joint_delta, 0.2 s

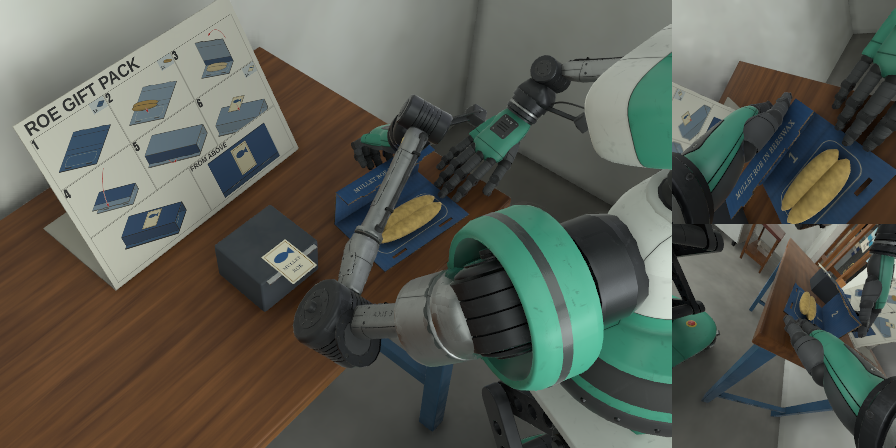R joints 83 34 -107 72 139 -54 -94, 488 -70 790, -1 15 -99, -26 95 15, 31, tips 55 104 74, 27 144 96, 4 156 99, -17 145 97, -40 123 85. L joints 42 28 -44 107 21 -93 41, 506 112 865, -11 10 -99, -99 3 12, 0, tips 64 -96 79, 23 -78 105, 5 -84 111, -14 -78 106, -32 -69 91. Torso joints 259. Base. Camera -379 596 1953, 59 -25 -77, -40 -92 -1

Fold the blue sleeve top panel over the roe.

R514481469496467513538485t500500500i500500500m500469525r500500500 L523477455440463494478500t501500501i500498500m500500500r500500500l499500500 B500500500
